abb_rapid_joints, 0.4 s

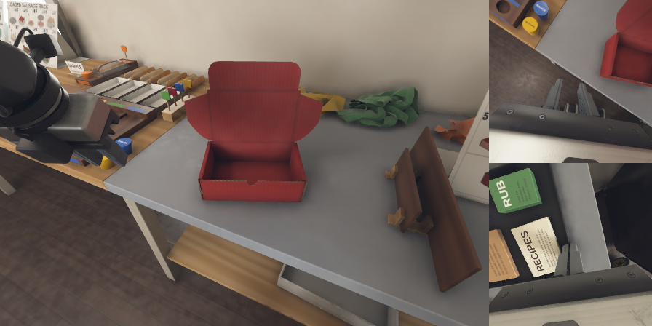R joints 87 105 -98 44 -92 76 -123, 93 -815 18, -10 -19 -98, -90 44 0, 2. L joints 138 64 -118 135 -88 77 -112, 380 227 162, 42 -1 -91, -1 -100 0, 30. Torso joints 299. Base. Head 2 41. Camera 124 3 381, 75 3 -66, 4 -100 0
T_ROB_R: MoveAbsJ [86.7,104.9,-97.6,44.1,-92.0,76.2,-123.2], vmax, fine, tool0;
T_ROB_R: g_MoveTo 2.2;
T_ROB_L: MoveAbsJ [137.6,64.3,-118.2,134.9,-88.3,77.4,-112.4], vmax, fine, tool0;
T_ROB_L: g_MoveTo 29.9;
Set_torso [299.1];
Set_base [0.0,0.0,0.0];
Set_head [2.1,40.9];

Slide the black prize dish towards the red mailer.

T_ROB_R: MoveAbsJ [86.5,108.4,-96.8,48.7,-93.0,76.4,-122.0], vmax, fine, tool0;
T_ROB_R: g_MoveTo 0.0;
T_ROB_L: MoveAbsJ [137.8,64.3,-118.0,134.8,-88.1,77.6,-112.5], vmax, fine, tool0;
Set_torso [297.9];
